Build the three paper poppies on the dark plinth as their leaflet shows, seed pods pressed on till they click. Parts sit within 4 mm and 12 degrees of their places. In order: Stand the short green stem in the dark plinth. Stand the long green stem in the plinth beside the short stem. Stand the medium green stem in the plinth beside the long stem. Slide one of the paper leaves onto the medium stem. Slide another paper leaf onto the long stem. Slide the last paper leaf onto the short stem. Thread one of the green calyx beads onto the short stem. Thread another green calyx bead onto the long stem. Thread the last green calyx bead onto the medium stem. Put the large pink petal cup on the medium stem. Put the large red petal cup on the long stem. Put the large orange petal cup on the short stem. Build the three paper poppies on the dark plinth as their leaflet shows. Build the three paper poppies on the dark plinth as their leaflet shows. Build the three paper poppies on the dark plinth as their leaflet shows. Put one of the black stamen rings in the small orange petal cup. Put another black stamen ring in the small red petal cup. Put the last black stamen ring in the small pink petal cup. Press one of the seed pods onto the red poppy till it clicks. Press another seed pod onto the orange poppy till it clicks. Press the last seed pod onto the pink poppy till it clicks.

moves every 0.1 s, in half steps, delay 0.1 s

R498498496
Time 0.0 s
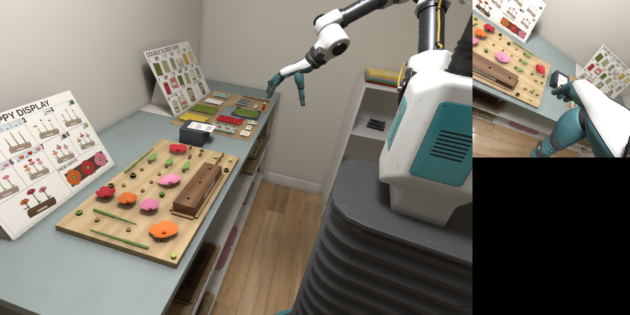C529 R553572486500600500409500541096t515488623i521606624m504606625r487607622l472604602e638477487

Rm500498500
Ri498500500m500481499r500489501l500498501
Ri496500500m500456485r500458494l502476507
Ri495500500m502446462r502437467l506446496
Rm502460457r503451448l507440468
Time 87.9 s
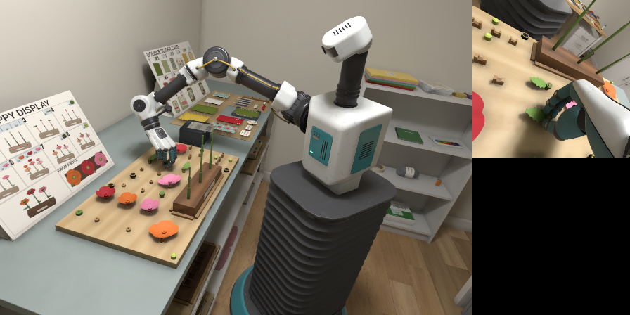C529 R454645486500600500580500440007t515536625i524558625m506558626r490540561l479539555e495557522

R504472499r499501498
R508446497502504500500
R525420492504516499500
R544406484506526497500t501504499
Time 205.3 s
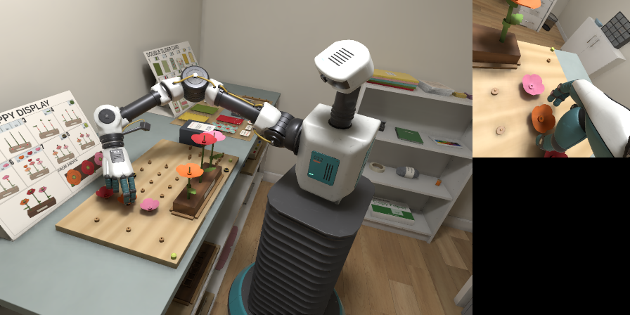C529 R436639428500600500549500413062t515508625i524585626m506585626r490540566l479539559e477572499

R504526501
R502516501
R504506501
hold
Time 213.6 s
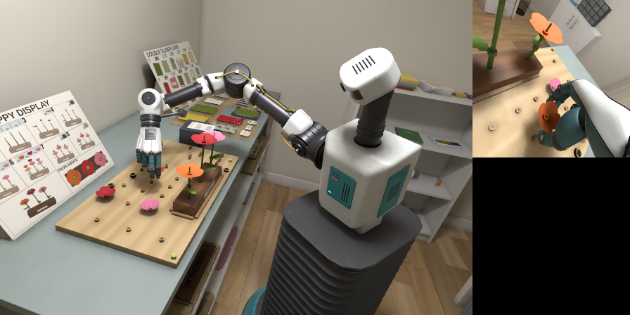C529 R452633453500600498519498402048t515515625i524578625m506578625r490540567l478539560e514568509

B501504495
B501502496
hold
hold
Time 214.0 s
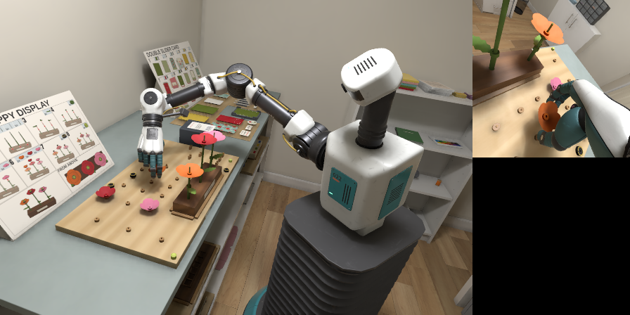C529 R453633454500600498517498401048t515515625i524578625m506578625r490540567l478539560e516568509

hold
hold
R511476490498496500500
R519454479496492503500
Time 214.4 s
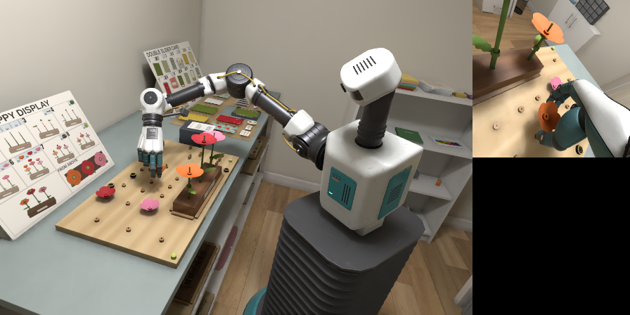C529 R453633455500600498517498401048t515515625i524578625m506578625r490540567l478539560e516568509

R530432468496488503500
R539416461494484503500
R544408454494482503500
R549408447496482503500
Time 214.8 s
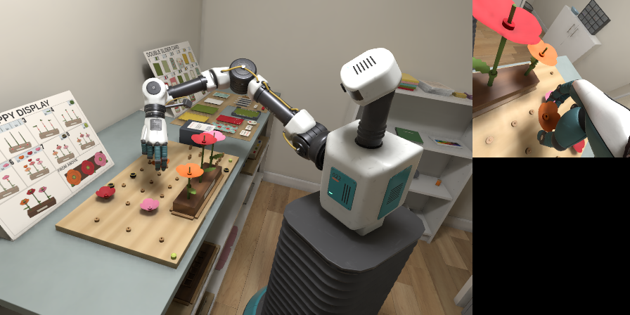C529 R458621449499600495525496403048t515515625i524578625m506578625r490540567l478539560e518562509

R561422440500480500500
R570438434504480497500
R570456434506480497500
R565470441506482497500
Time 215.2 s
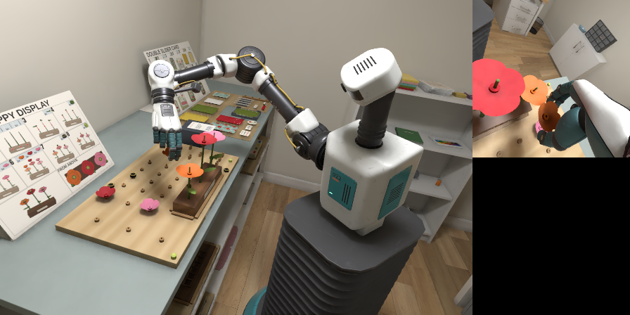C529 R470605437499600495539496408048t515515625i524578625m506578625r490540567l478539560e522551504

R549484457506486497500
R531496474506490499500
R515500490
R506498497
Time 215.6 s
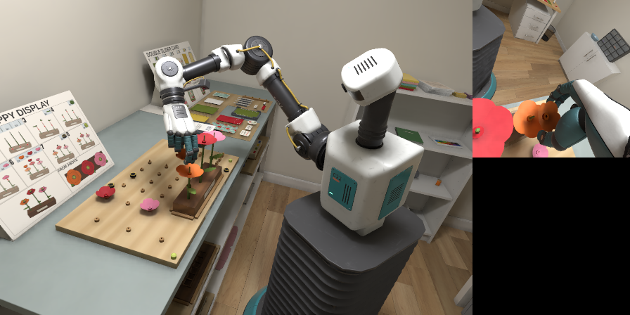C529 R480602428500600500548500412048t515515625i524578625m506578625r490540567l478539560e525542496

hold
hold
R508504503497504506500
R513514506494508513500
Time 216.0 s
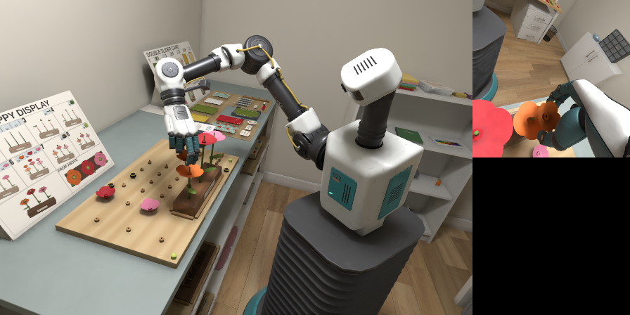C529 R480602427500600500549500413048t515515625i524578625m506578625r490540567l478539560e525542496

R518518512490512517500
R515516510490510517500
R511514505495506511500
R506512499
